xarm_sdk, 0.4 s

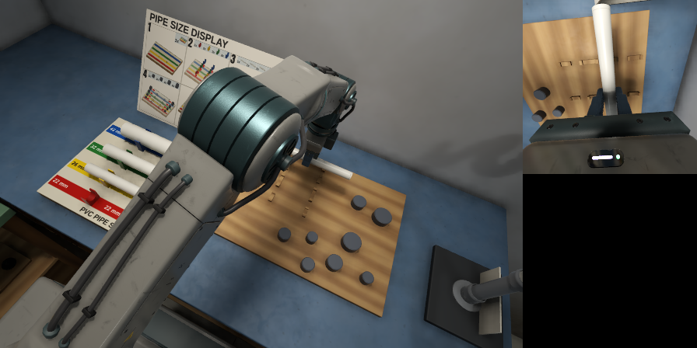R 690 -127 905, 0 0 -100, 100 0 0, 21. Base. Camera 209 -158 1493, 53 17 -83, 43 -90 9
arm.set_servo_cartesian([689.5, -127.2, 904.7, 180.0, 0.1, 90.3])
arm.set_gripper_position(161)
base.move(0.0, 0.0, 0.0)

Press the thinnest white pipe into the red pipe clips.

arm.set_servo_cartesian([624.2, -78.1, 910.9, 180.1, 0.1, 90.3])
arm.set_gripper_position(0)
